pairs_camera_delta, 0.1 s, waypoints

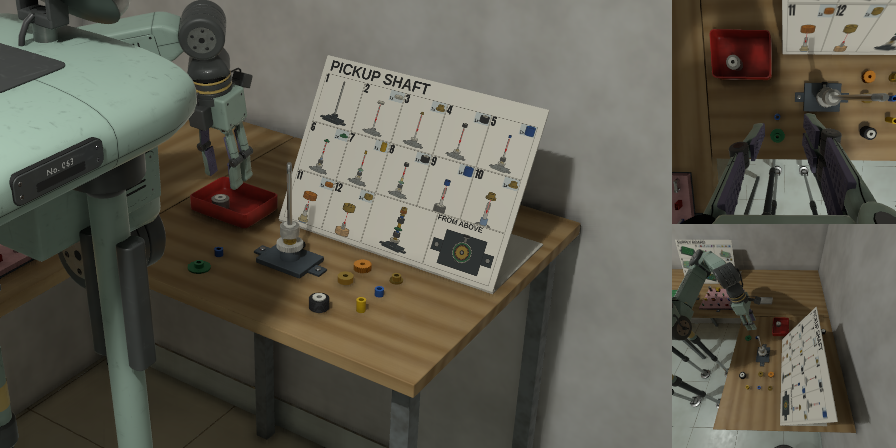R -177 -89 1790, 7 80 59, 83 28 -48, 49. Base. Camera 953, 1 -88 -48

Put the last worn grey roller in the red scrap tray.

position x=+23 y=-38 z=-26 rotation rx=+0.4 ry=+0.2 rz=-0.3 | base forward=+0 left=+0 turn_left=+0.0
